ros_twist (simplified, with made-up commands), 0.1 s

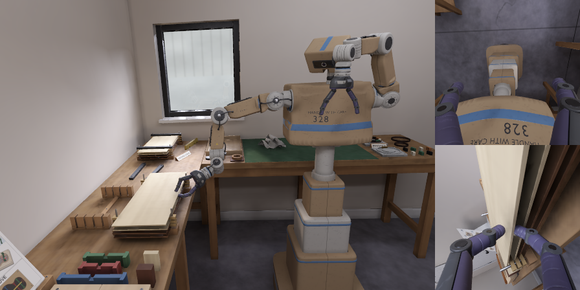R 259 -777 95, 47 -80 -37, 0 42 -91, 11, tips 0 -11 144, 0 16 147. L 279 -51 465, 0 0 -100, 0 -100 0, 126, tips 0 75 146, 0 -74 147. Base. Camera 1457 -506 688, -96 -6 -29, -4 100 -5

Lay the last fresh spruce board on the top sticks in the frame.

right_twist: {linear: {x: -0.001, y: 0.034, z: -0.010}, angular: {x: 0.00, y: 0.00, z: 0.00}}
right_gripper: {position: 0.009}
right_thumb: {thumb_x: 0.000, thumb_y: 0.000, thumb_z: 0.000}
right_index: {index_x: 0.000, index_y: 0.000, index_z: 0.000}
left_twist: {linear: {x: 0.000, y: 0.000, z: 0.000}, angular: {x: 0.00, y: 0.00, z: 0.00}}
left_gripper: {position: 0.126}
left_thumb: {thumb_x: 0.000, thumb_y: 0.000, thumb_z: 0.000}
left_index: {index_x: 0.000, index_y: 0.000, index_z: 0.000}
cmd_vel: {linear: {x: 0.000, y: 0.000}, angular: {z: 0.00}}
